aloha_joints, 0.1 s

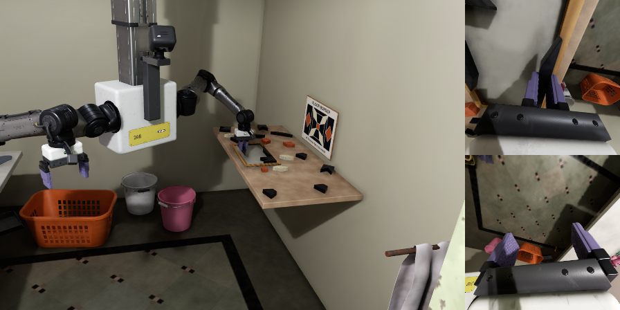R joints 154 84 -134 111 102 -106 27, 378 -492 1131, 0 0 -100, 0 -100 0, 94. L joints 79 129 -108 126 80 -65 -33, 122 581 877, 1 0 -100, -52 -85 0, 17. Torso joints 305. Base. Camera 1373 -891 1636, -62 69 -39, 73 69 6
[1.385, 2.251, -1.881, 2.206, 1.392, -1.132, -0.575, 0.18, 2.686, 1.466, -2.346, 1.944, 1.787, -1.849, 0.463, 1.00, 0.305, 0.000, 0.000, 0.000]

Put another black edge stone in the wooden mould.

[1.383, 2.243, -1.886, 2.209, 1.376, -1.129, -0.567, 0.08, 2.686, 1.466, -2.346, 1.943, 1.787, -1.848, 0.463, 1.00, 0.305, 0.000, 0.000, 0.000]
